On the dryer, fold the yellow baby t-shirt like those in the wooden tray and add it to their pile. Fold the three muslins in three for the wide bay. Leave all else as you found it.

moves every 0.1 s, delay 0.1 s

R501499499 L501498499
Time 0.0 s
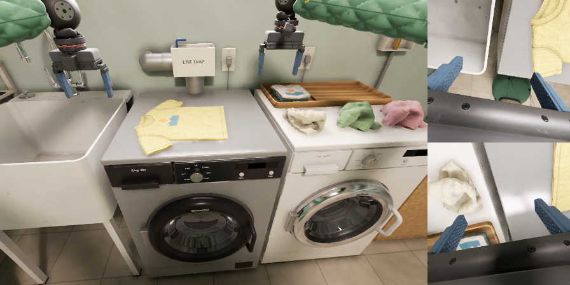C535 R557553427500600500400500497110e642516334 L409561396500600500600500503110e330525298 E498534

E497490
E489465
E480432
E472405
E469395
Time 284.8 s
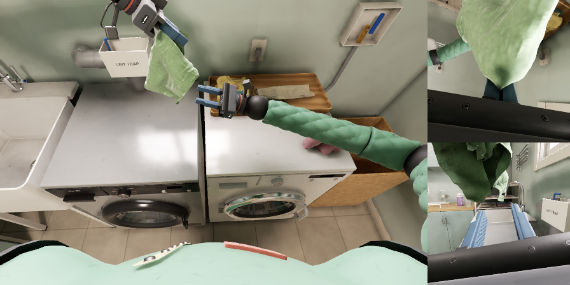C557 R489618375404473504509481598040e650621308 L485572372565574517475500597002e335515310 E500556

hold
R500499499
hold
hold
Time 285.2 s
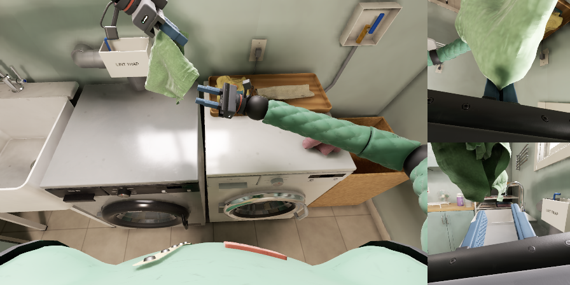C557 R489618375404473504509481598040e649622308 L485572373565574517475500597002e335515311 E500556

hold
hold
hold
hold
hold
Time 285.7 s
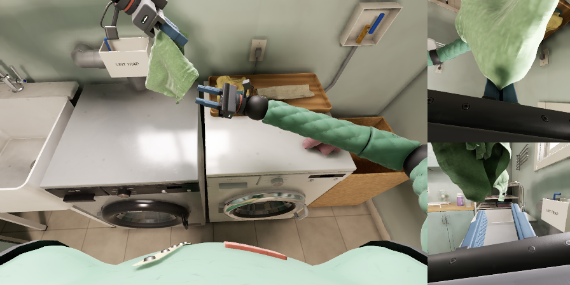C557 R489618375404473504509481598040e649622308 L485572372565574517475500597002e335515311 E500556

hold
hold
hold
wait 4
R497497499
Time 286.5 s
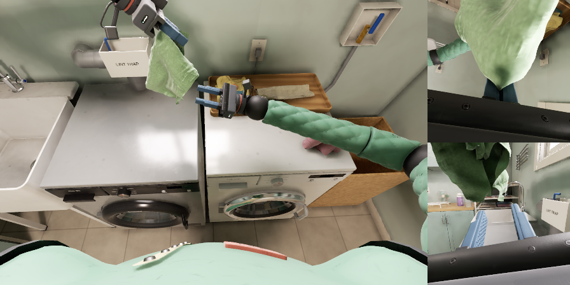C557 R489618375404473504509481598040e649622308 L485572372565574517475500597002e335515311 E500556

R493495500
R488493500
R484492501500500500497e486501514
R482491501e485501515
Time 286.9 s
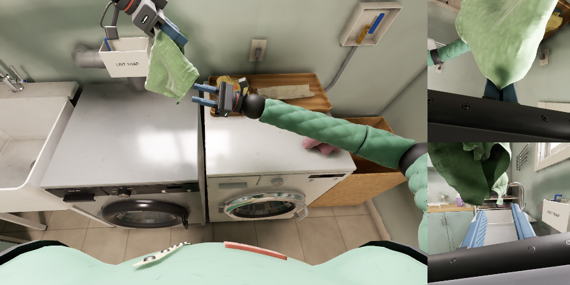C557 R484616376404473504509481598040e646622311 L485572373565574517475500597002e335515311 E500556

R482491501e485501514
R484493500e486502512
R486494499e487502511
R486494499e486503510
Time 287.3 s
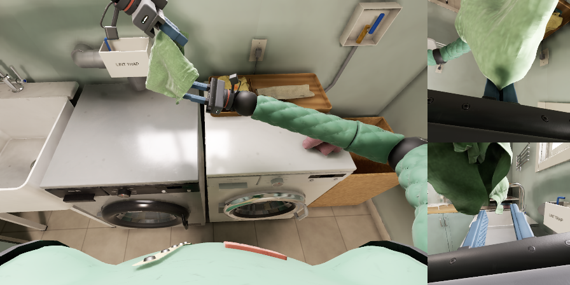C557 R477613376404473504509481598037e641623316 L485572372565574517475500597002e335515311 E500556

R487494500e487503510
R488494500e487503509
R489496499e488502509
R493496499e491500507
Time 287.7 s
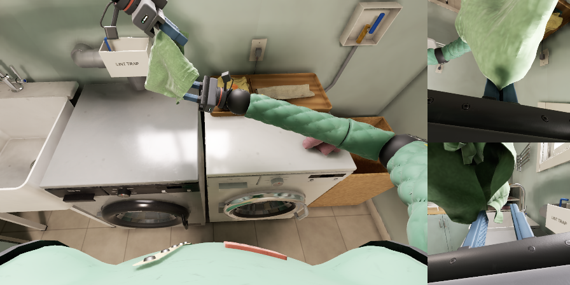C557 R472612377404473504509481598037e638624318 L485571372565574517475500597002e335515310 E500556

R496497499e493501505
Re495501503
R500498498
hold
hold
